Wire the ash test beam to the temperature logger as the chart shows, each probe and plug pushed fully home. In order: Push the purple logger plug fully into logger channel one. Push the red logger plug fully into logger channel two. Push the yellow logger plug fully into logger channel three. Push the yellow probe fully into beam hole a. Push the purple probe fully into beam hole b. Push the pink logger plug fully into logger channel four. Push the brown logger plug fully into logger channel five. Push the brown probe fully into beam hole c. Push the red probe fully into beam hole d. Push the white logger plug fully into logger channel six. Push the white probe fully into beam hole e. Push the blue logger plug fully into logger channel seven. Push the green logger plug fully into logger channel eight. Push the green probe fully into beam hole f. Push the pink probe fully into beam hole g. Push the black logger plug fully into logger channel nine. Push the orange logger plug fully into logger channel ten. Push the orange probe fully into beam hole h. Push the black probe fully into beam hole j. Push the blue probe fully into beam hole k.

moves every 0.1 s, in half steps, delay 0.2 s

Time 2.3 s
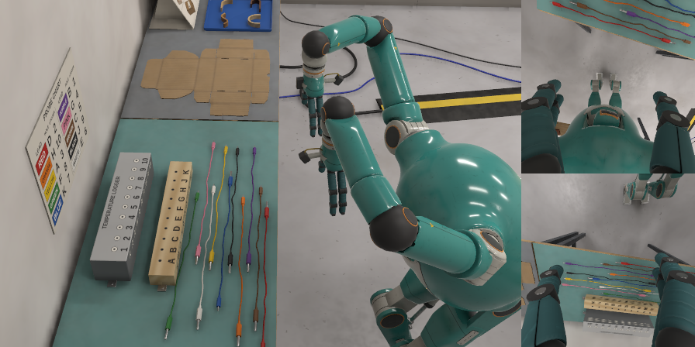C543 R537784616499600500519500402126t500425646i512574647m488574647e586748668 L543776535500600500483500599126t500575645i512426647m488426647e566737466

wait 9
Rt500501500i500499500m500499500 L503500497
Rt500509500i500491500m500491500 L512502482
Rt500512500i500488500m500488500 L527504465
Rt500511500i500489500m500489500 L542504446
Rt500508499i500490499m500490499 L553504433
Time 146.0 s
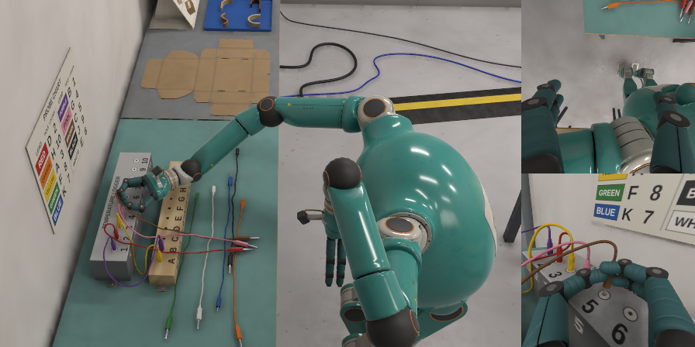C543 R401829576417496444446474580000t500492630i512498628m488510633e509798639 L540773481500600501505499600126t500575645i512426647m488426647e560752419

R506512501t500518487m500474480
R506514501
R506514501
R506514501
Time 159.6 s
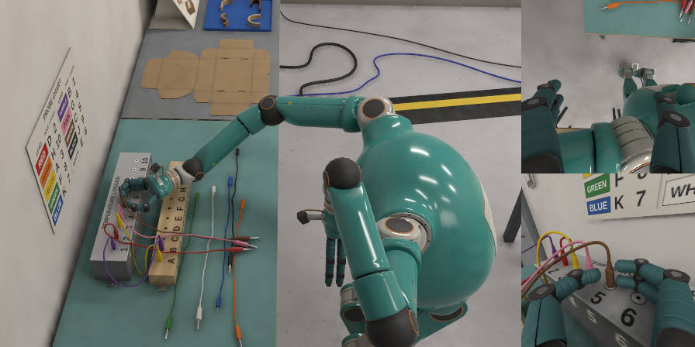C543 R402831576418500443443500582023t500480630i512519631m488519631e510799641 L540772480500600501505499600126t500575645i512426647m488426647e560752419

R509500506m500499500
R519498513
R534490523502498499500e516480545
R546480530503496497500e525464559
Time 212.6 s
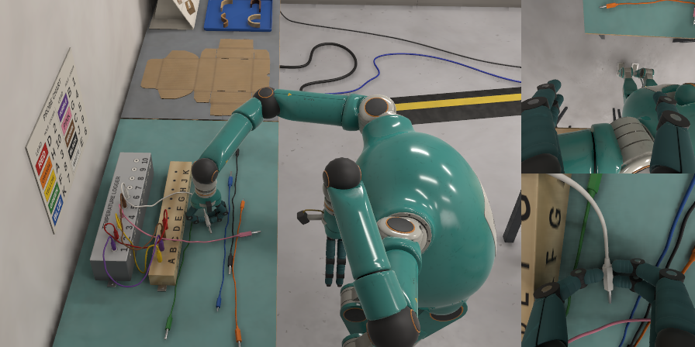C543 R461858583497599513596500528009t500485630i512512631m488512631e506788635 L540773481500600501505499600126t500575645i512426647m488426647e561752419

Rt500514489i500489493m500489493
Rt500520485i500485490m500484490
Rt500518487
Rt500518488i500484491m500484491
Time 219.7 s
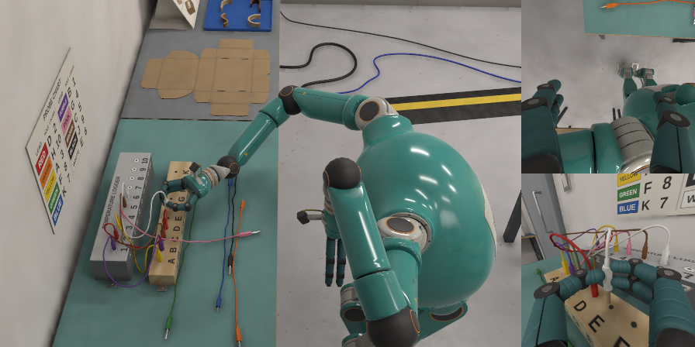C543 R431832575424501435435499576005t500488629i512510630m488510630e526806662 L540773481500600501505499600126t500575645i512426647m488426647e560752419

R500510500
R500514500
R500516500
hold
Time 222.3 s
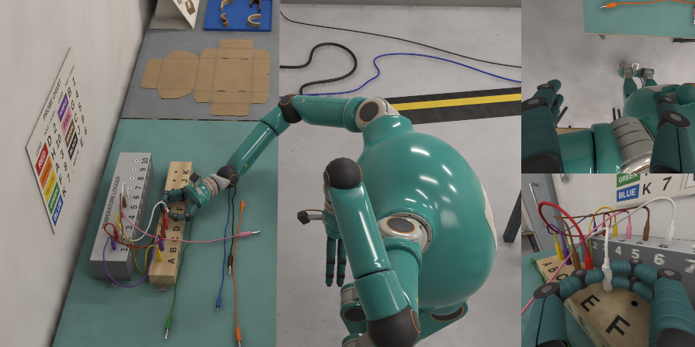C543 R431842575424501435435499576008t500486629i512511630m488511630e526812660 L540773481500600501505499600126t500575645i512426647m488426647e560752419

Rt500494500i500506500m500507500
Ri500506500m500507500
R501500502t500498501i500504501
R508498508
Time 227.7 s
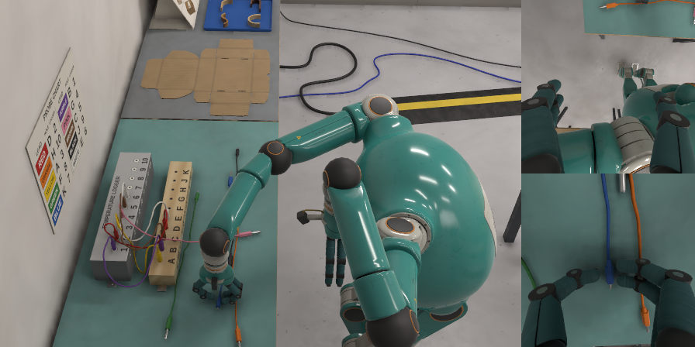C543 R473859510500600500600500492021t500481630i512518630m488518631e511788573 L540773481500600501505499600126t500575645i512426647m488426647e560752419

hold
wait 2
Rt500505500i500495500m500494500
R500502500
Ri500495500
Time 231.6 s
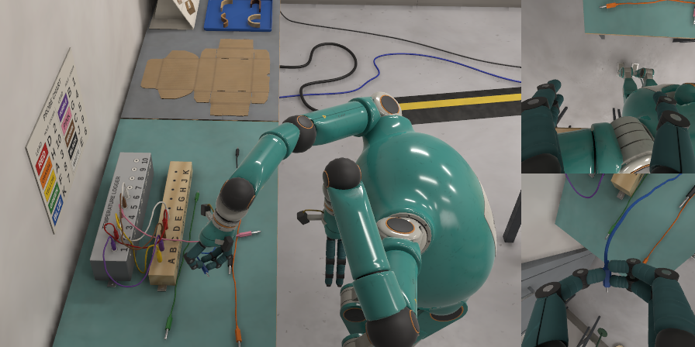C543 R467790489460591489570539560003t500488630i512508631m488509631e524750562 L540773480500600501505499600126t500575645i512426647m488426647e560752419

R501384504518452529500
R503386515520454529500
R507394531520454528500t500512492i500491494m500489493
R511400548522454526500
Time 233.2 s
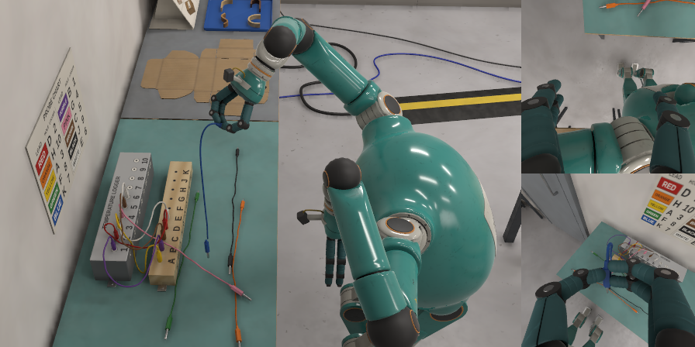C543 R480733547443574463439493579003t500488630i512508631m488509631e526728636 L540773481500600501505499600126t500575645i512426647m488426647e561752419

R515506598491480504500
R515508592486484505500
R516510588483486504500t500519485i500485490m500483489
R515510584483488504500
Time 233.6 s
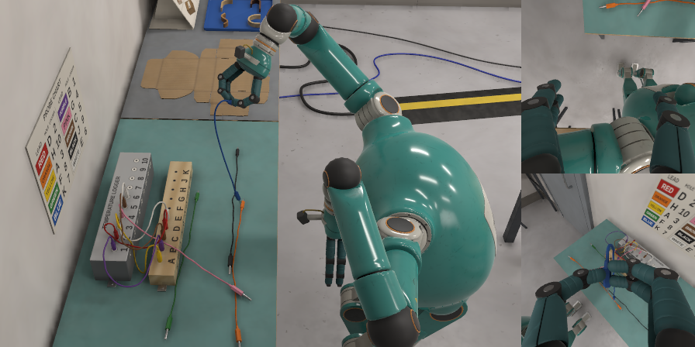C543 R484734569447569450427493568003t500488630i512508631m488509631e534739659 L540773481500600501505499600126t500575645i512426647m488426647e561752419

R512508577483490504500t500520484i500484489m500482488e565542571
R510506562487494503500e561528554
R508506545491496502500
R503504521
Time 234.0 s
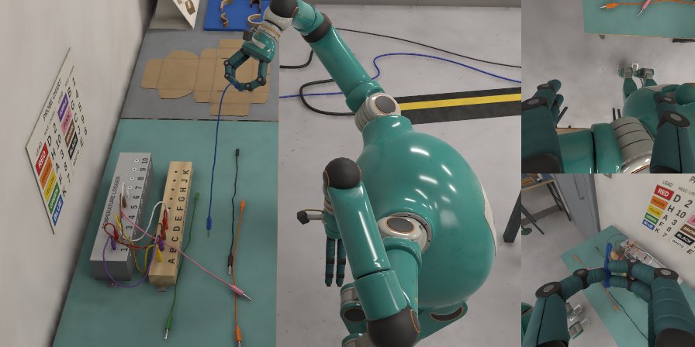C543 R487736587449559438422499562003t500488630i512508631m488509631e548748675 L540773481500600501505499600126t500575645i512426647m488426647e561752419

R501502506
hold
hold
hold
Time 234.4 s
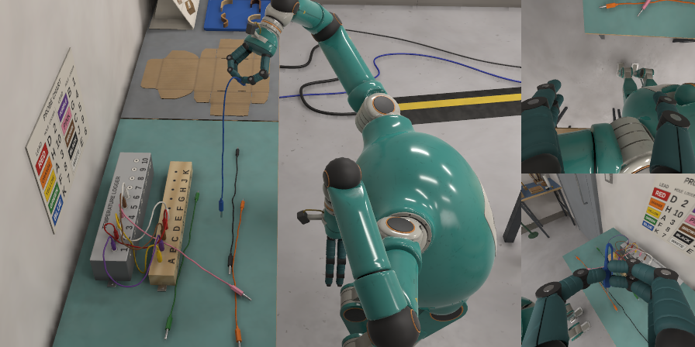C543 R488736591450557435421500561003t500488630i512508631m488509631e550749677 L540773481500600501505499600126t500575645i512426647m488426647e561752419

hold
hold
hold
hold
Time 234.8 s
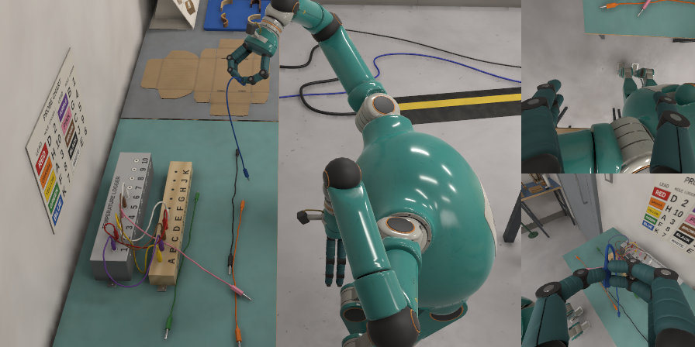C543 R488736591450558435421500561003t500488630i512508631m488509631e550749677 L540773481500600501505499600126t500575645i512426647m488426647e561752419

hold
hold
hold
hold
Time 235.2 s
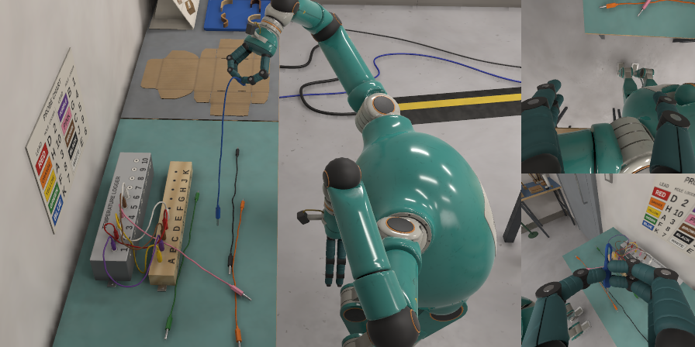C543 R488736591450558435421500561003t500488630i512508631m488509631e550749677 L540773481500600501505499600126t500575645i512426647m488426647e561752419

hold
hold
hold
hold
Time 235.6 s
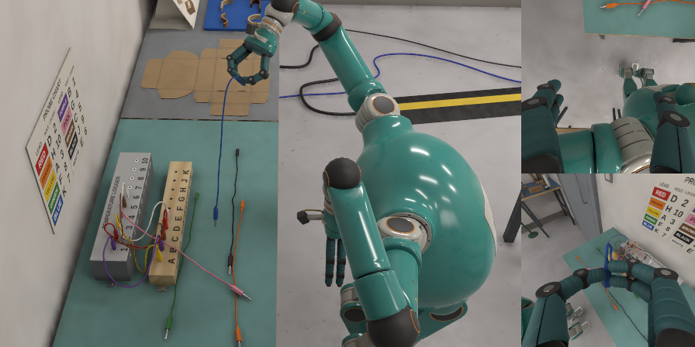C543 R488736591450558435421500561003t500488630i512508631m488509631e550749677 L540773481500600501505499600126t500575645i512426647m488426647e561752419

hold
hold
hold
hold
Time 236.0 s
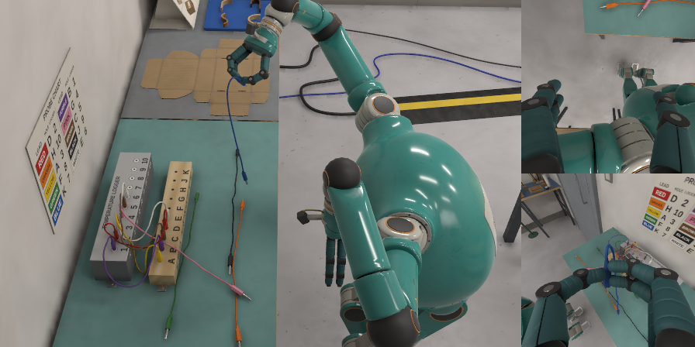C543 R488736591450558435421500561003t500488630i512508631m488509631e550749677 L540773481500600501505499600126t500575645i512426647m488426647e561752419

hold
hold
hold
hold
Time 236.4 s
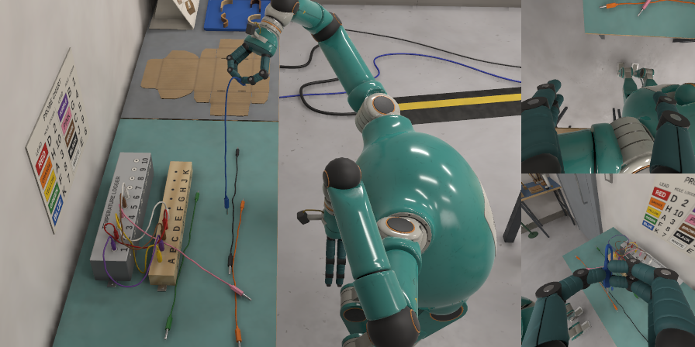C543 R488736591450558435421500561003t500488630i512508631m488509631e550749677 L540773481500600501505499600126t500575645i512426647m488426647e561752419

hold
hold
hold
hold
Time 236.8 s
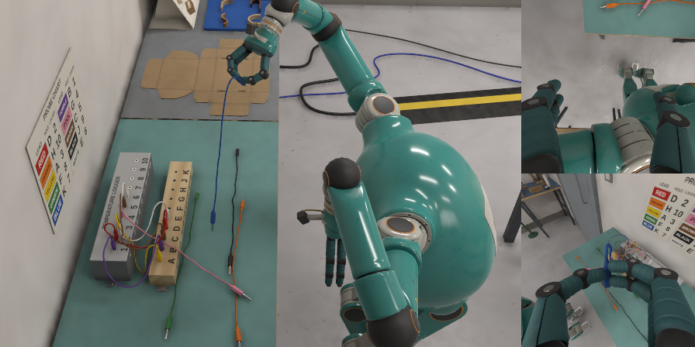C543 R488736591450558435421500561003t500488630i512508631m488509631e550749677 L540773481500600501505499600126t500575645i512426647m488426647e561752419

hold
hold
hold
hold
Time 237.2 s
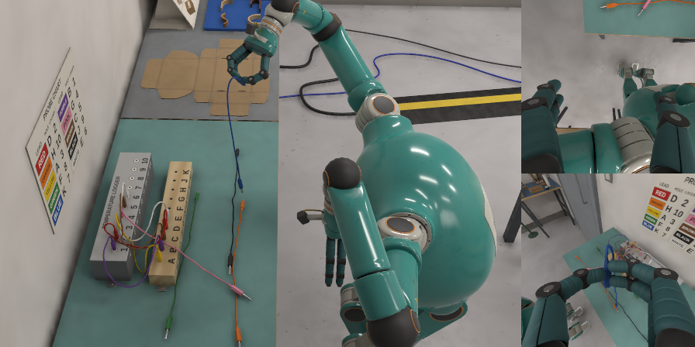C543 R488736591450558435421500561003t500488630i512508631m488509631e550749677 L540773481500600501505499600126t500575645i512426647m488426647e561752419

hold
hold
hold
hold
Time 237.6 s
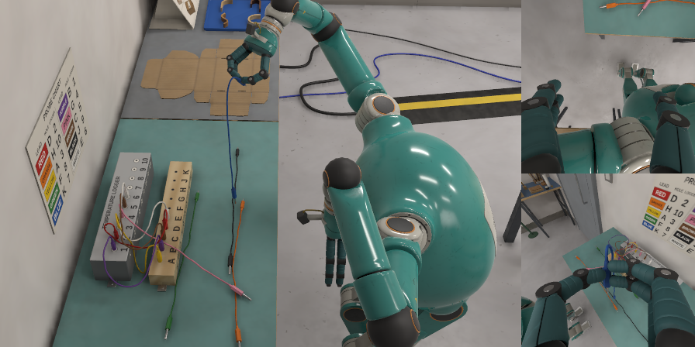C543 R488736591450558435421500561003t500488630i512508631m488509631e550749677 L540773481500600501505499600126t500575645i512426647m488426647e561752419

hold
hold
hold
hold
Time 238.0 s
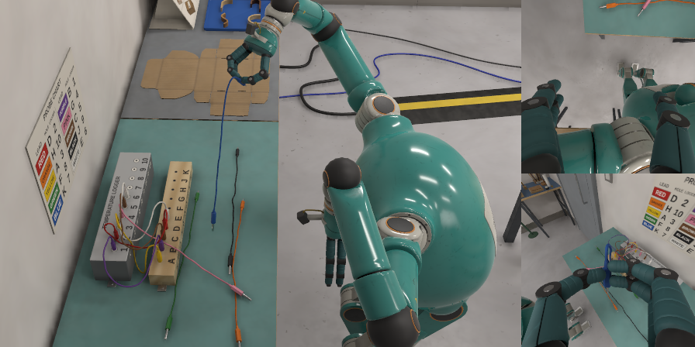C543 R488736591450558435421500561003t500488630i512508631m488509631e550749677 L540773481500600501505499600126t500575645i512426647m488426647e561752419

hold
hold
hold
hold
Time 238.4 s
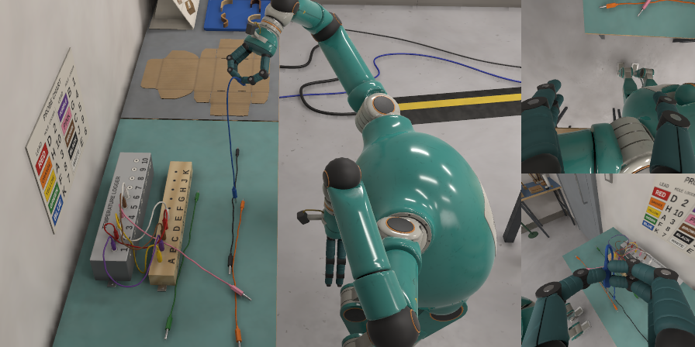C543 R488736591450558435421500561003t500488630i512508631m488509631e550749677 L540773481500600501505499600126t500575645i512426647m488426647e561752419

hold
hold
hold
hold
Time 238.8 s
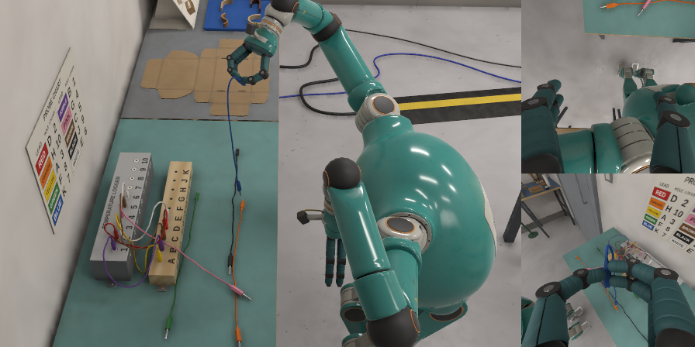C543 R488736591450558435421500561003t500488630i512508631m488509631e550749677 L540773481500600501505499600126t500575645i512426647m488426647e561752419

hold
hold
hold
hold
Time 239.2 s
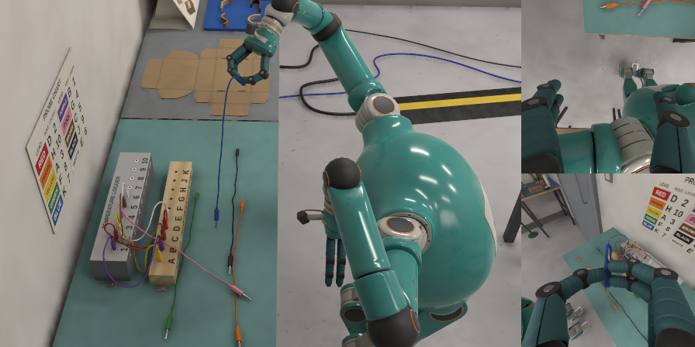C543 R488736591450558435421500561003t500488630i512508631m488509631e550749677 L540773481500600501505499600126t500575645i512426647m488426647e561752419

hold
hold
hold
hold
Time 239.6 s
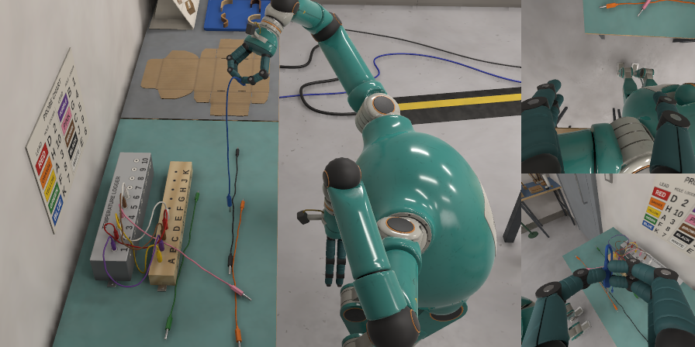C543 R488736591450558435421500561003t500488630i512508631m488509631e550749677 L540773481500600501505499600126t500575645i512426647m488426647e561752419

hold
hold
hold
hold
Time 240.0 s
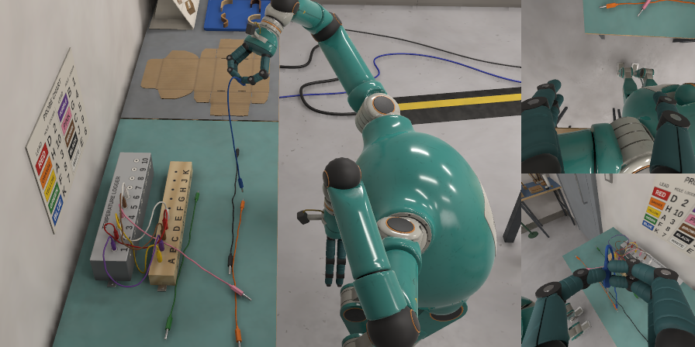C543 R488736591450558435421500561003t500488630i512508631m488509631e550749677 L540773481500600501505499600126t500575645i512426647m488426647e561752419

hold
hold
hold
hold
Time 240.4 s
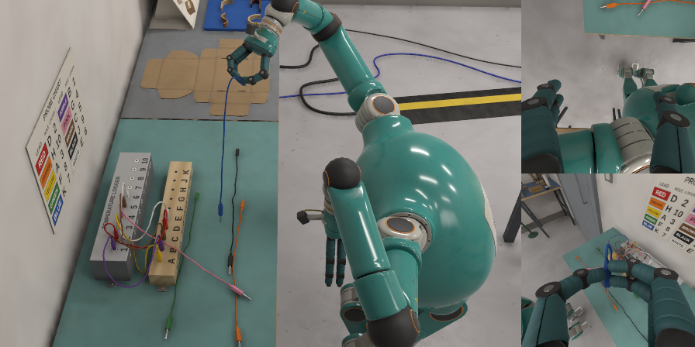C543 R488736591450558435421500561003t500488630i512508631m488509631e550749677 L540773481500600501505499600126t500575645i512426647m488426647e561752419

hold
hold
hold
hold
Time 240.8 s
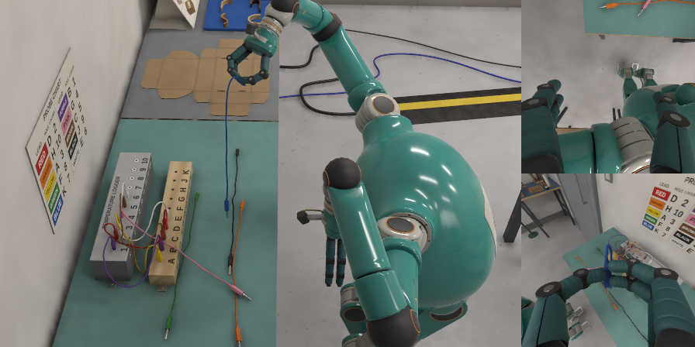C543 R488736591450558435421500561003t500488630i512508631m488509631e550749677 L540773481500600501505499600126t500575645i512426647m488426647e561752419

hold
hold
hold
hold
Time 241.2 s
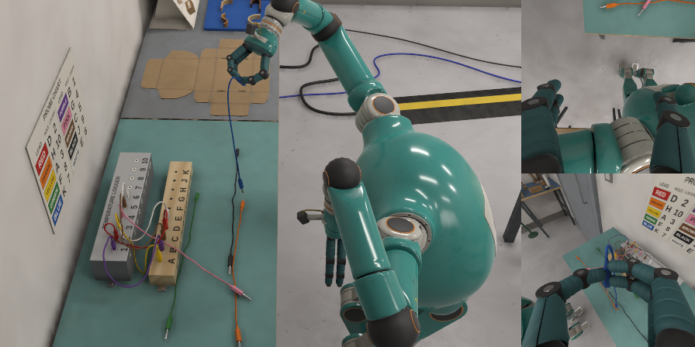C543 R488736591450558435421500561003t500488630i512508631m488509631e550749677 L540773481500600501505499600126t500575645i512426647m488426647e561752419

hold
hold
Rt500521483
hold
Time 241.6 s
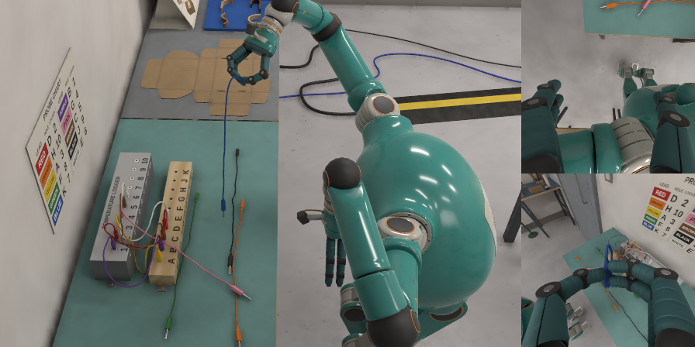C543 R488736591450558435421500561003t500488630i512508631m488509631e550749677 L540773481500600501505499600126t500575645i512426647m488426647e561752419

hold
hold
hold
hold
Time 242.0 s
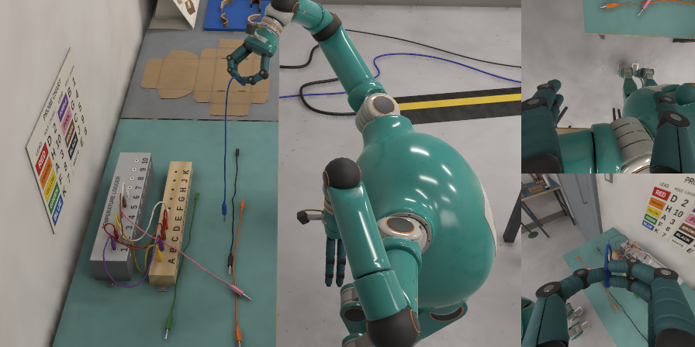C543 R488736591450558435421500561003t500488630i512508631m488509631e550749677 L540773481500600501505499600126t500575645i512426647m488426647e561752419

R502504490
R503512480
R506520468
R507524461
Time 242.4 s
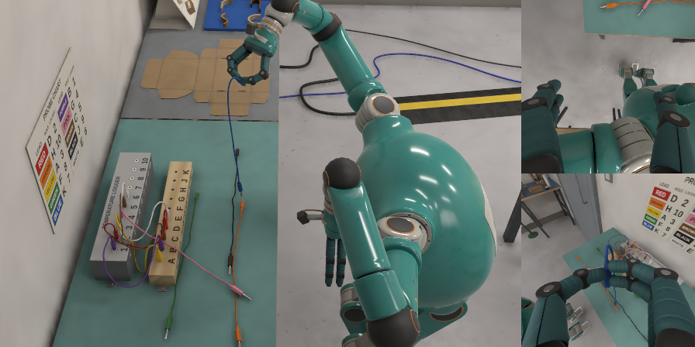C543 R488737589450558435421500561003t500488630i512508631m488509631e550749677 L540773481500600501505499600126t500575645i512426647m488426647e561752419

R510526457500500502500
R510528459
R506530466503498503500
R502530474505498505500
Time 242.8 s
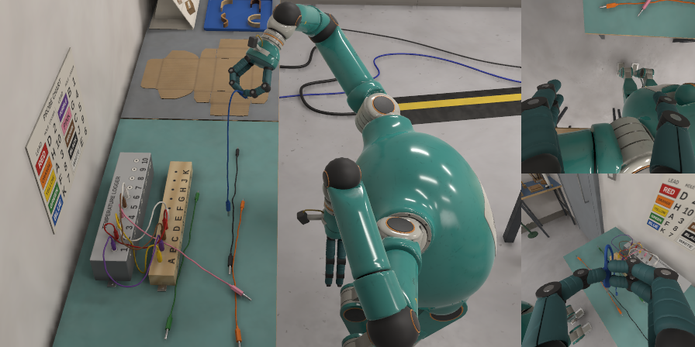C543 R490742581449557435421499561003t500488630i512508631m488509631e547749675 L540773481500600501505499600126t500575645i512426647m488426647e561752419

R500530484505500505500
R496532491507500506500
R491538496507502506500
R482546500507504506500
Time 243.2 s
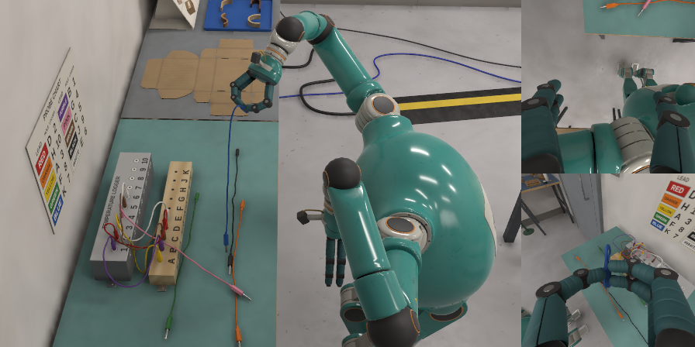C543 R490749576448558437421494561003t500488630i512508631m488509631e545750674 L540773481500600501505499600126t500575645i512426647m488426647e561752419

R468556505506506508500
R457570508504508509500e501514504
R443580513502510509500
R432588516502510511500
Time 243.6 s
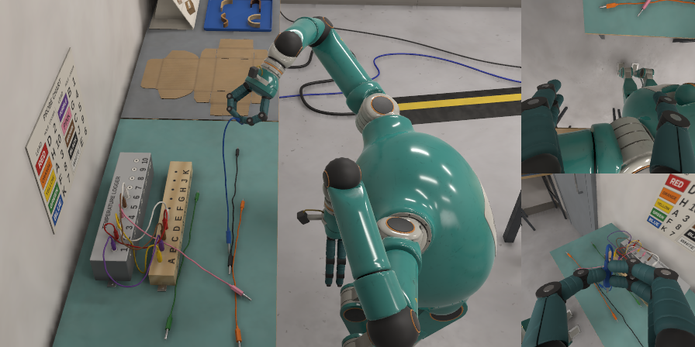C543 R484760576443558442423487563003t500489630i512508631m488509631e544753675 L540773481500600501505499600126t500575645i512426647m488426647e561752419

R425594519500508510500
R421594520498506508500
R418592523496504509500
R417592529494504509500
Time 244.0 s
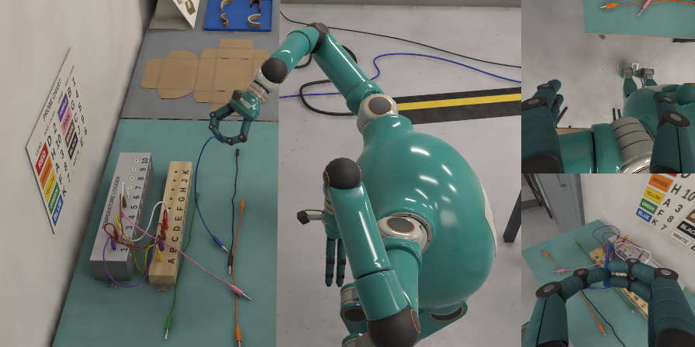C543 R469779580435554446429482568003t500489630i512508631m488509631e541762676 L540773481500600501505499600126t500575645i512426647m488426647e561752419

R417586537491504510500e491548504
R414578547488504514500e493546502
R414568559482506514500
R411558569477508517500
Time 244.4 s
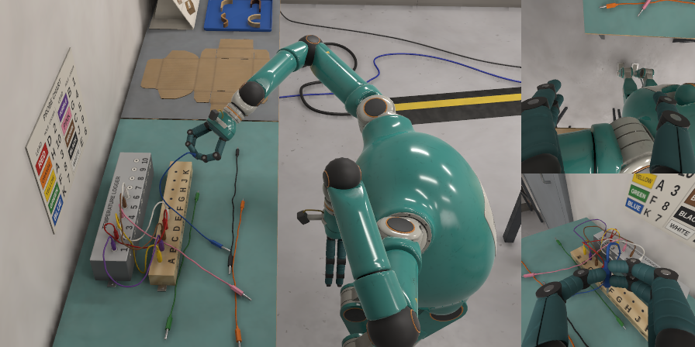C543 R450798587430546446432481571003t500489630i512508631m488509631e539773677 L540773481500600501505499600126t500575645i512426647m488426647e560752419

R411554569473510518500
R413552561467510517500
R416548541465508516500
R418544517467508517500
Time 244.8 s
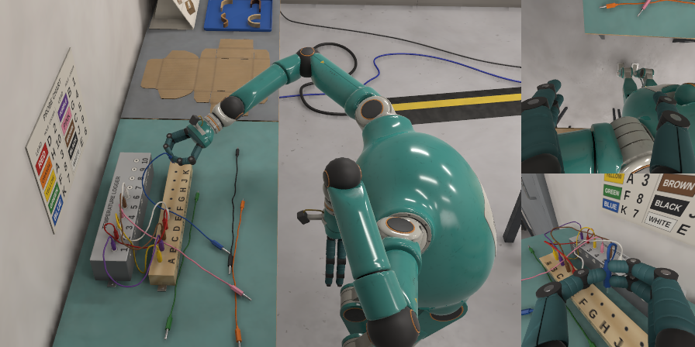C543 R431811602422527443438486577002t500489630i512508631m488509631e537785676 L540773481500600501505499600126t500575645i512426647m488426647e560752419

R422538489474506514500
R427532470478506513500
R437524462484504508500
R449524465491502504500
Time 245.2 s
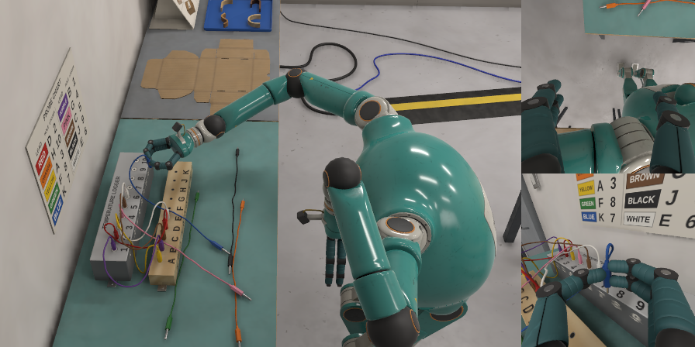C543 R414820604418506443443497582002t500489630i512508631m488509631e526800665 L540773481500600501505499600126t500575645i512426647m488426647e560752419

R461514472
R476514482
R487506493
hold
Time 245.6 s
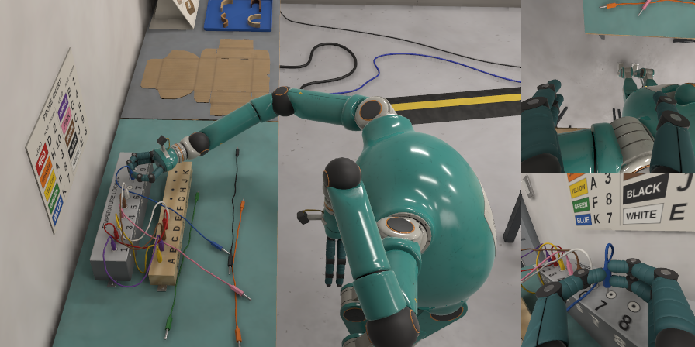C543 R404824597418500443443500582003t500489630i512508631m488509631e519803655 L540773480500600501505499600126t500575645i512426647m488426647e560752419

hold
hold
hold
R498502501501500504500
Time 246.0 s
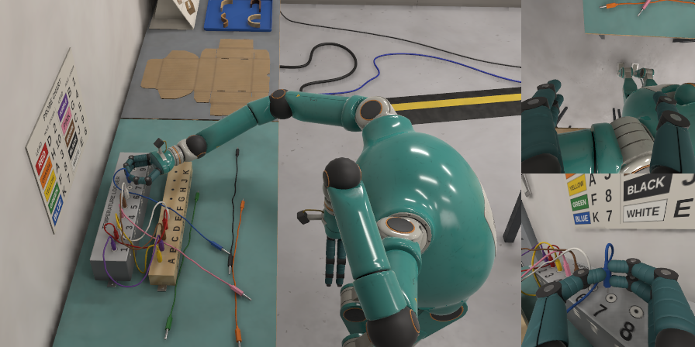C543 R403825597417500444444500583003t500489630i512508631m488509631e519803654 L540773481500600501505499600126t500575645i512426647m488426647e560752419

R495506503501500506500
R496508501501500504500
R498508500
R500508502
R500508502
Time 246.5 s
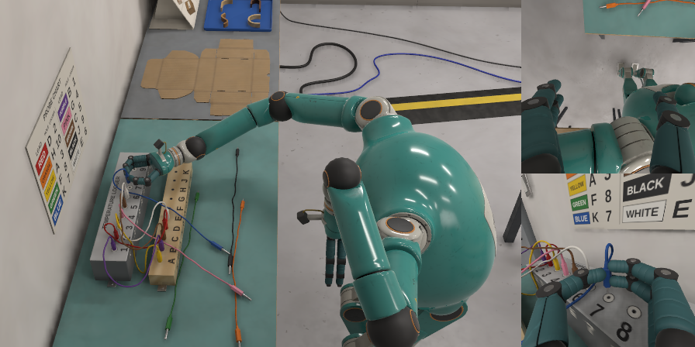C543 R402826597417498444444498583003t500489630i512508631m488509631e518805653 L540773481500600501505499600126t500575645i512426647m488426647e560752419

R500510500
R500512500
R500514500
R500516500502500499500
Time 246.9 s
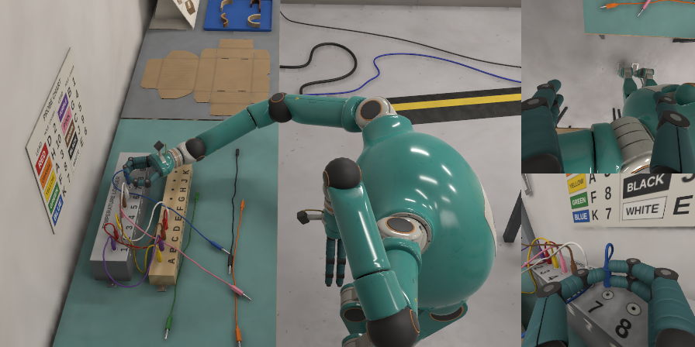C543 R402828597417498444444498583003t500489630i512508631m488509631e518806652 L540773481500600501505499600126t500575645i512426647m488426647e560752419

R500520500503500497500
R500524500503500497500
R500524500503500497500
R502528500
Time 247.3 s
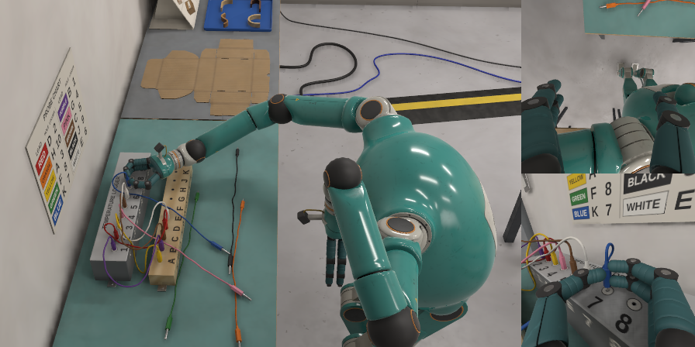C543 R402830597417499444444497583002t500489630i512508631m488509631e518806651 L540773480500600501505499600126t500575645i512426647m488426647e560752419

R500530500
R500532500
hold
hold
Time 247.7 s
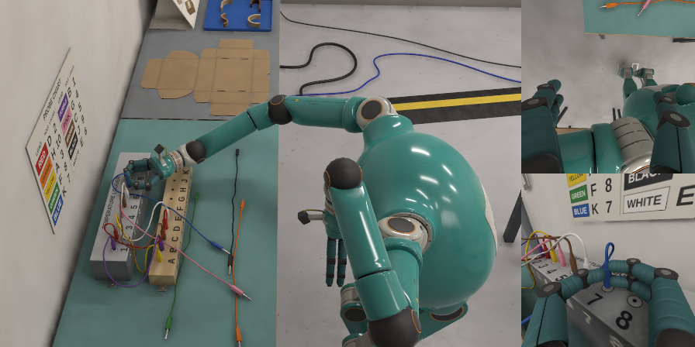C543 R402832597417499444444497583002t500489630i512508631m488509631e517806651 L540773481500600501505499600126t500575645i512426647m488426647e561752419

hold
R500516500t500511492i500491495m500490495
R500508500t500500501i500499500m500499500
R500504500t500498500i500501500m500501500
R500500500t500497500i500503500m500503500
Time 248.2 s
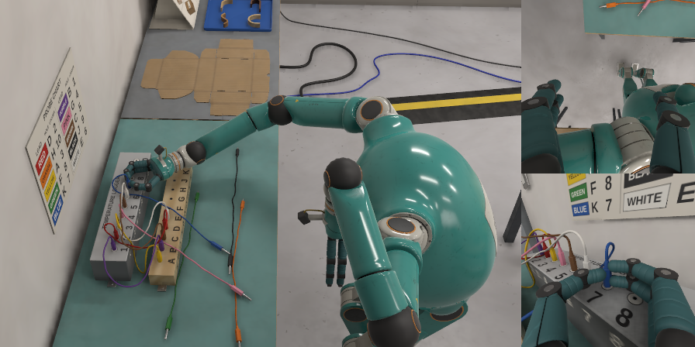C543 R402832597417500444444497583003t500489630i512508631m488509631e517806651 L540773480500600501505499600126t500575645i512426647m488426647e560752419

Rt500496500i500505500m500504500
Rt500492500i500510500m500509500
Rt500493499m500508499
R502498500t500496499
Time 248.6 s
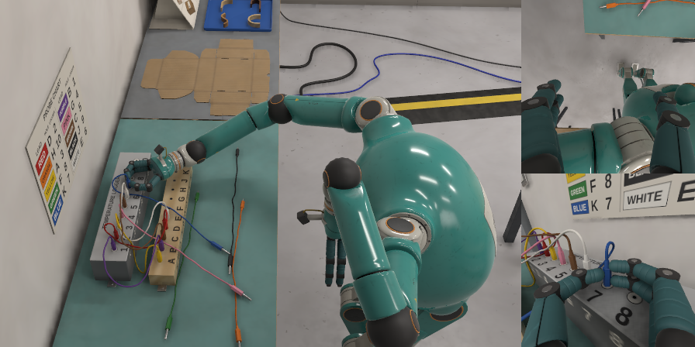C543 R402832597417501444444497583009t500485631i512511631m488512632e518806652 L540773480500600501505499600126t500575645i512426647m488426647e560752419

R509498506
R519498513
R532490522502500499500
R541478526505500495500
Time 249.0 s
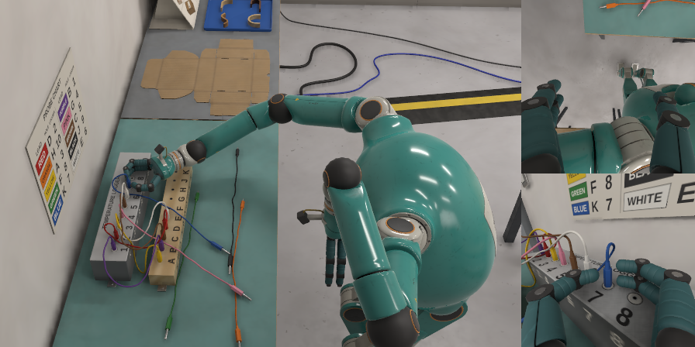C543 R403831598417501444444497583022t500480630i512518631m488519631e520806654 L540773480500600501505499600126t500575645i512426647m488426647e560752419

R553466529515502489500
R562458523525502483500
R569456513537500476500
R572464501547502468500e532422545
